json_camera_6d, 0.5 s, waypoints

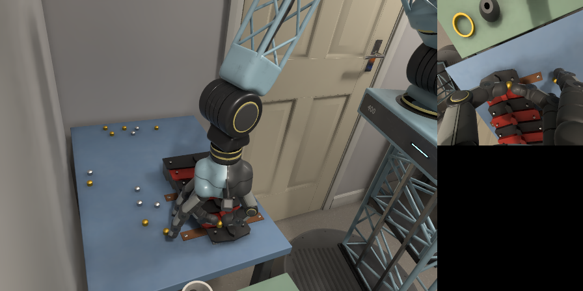R 0 167 681, -7 84 54, -100 -6 -4, 5, tips 0 -17 158, 30 95 176, 0 12 160, -30 95 176. Camera 555, 11 -83 -54
{"arm": {"position": [0.000, 0.167, 0.681], "rotation": [0.000, 0.542, -0.840, -0.997, -0.060, -0.039], "gripper": 0.005, "thumb": [0.000, -0.017, 0.158], "index": [0.030, 0.095, 0.176], "middle": [0.000, 0.012, 0.160], "ring": [-0.030, 0.095, 0.176]}}

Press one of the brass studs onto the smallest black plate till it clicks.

{"arm": {"position": [-0.007, 0.180, 0.687], "rotation": [-0.001, 0.542, -0.840, -0.997, -0.060, -0.038], "gripper": 0.000, "thumb": [0.000, -0.009, 0.154], "index": [0.030, 0.095, 0.176], "middle": [0.000, 0.000, 0.154], "ring": [-0.030, 0.095, 0.176]}}
